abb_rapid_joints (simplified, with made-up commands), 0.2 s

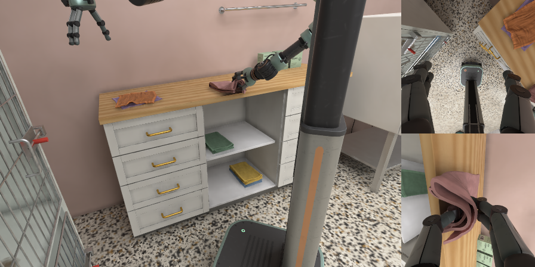R joints -46 19 97 -88 -36 126, 283 -461 943, 76 -52 -39, 31 -23 92, 3, tips 0 -13 146, 12 6 147, -12 6 147. L joints 57 -16 58 -10 -115 100, 639 92 1219, 0 0 -100, 0 -100 0, 126, tips 0 75 145, 12 -74 147, -12 -74 147. Torso joints 938. Camera -54 730 1249, 39 -81 -44, -91 -40 -7
T_ROB_R: MoveAbsJ [-45.6,18.8,97.4,-88.5,-35.6,126.1], v10, fine, tool0;
T_ROB_R: g_MoveTo 2.6;
T_ROB_R: Set_thumb [0.0,-13.5,146.4];
T_ROB_R: Set_index [11.5,6.0,147.3];
T_ROB_R: Set_middle [-11.5,6.4,146.9];
T_ROB_L: MoveAbsJ [57.1,-16.4,57.5,-9.8,-115.4,99.6], v10, fine, tool0;
T_ROB_L: g_MoveTo 126.1;
T_ROB_L: Set_thumb [0.0,75.1,145.4];
T_ROB_L: Set_index [11.5,-74.1,146.5];
T_ROB_L: Set_middle [-11.5,-74.1,146.5];
Set_torso [937.9];

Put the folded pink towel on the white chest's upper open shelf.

T_ROB_R: MoveAbsJ [-46.7,20.0,101.0,-81.2,-36.0,119.8], v150, fine, tool0;
T_ROB_R: g_MoveTo 0.0;
T_ROB_R: Set_thumb [0.0,19.1,126.1];
T_ROB_R: Set_index [11.5,-19.9,132.9];
T_ROB_R: Set_middle [-11.5,-18.6,132.8];
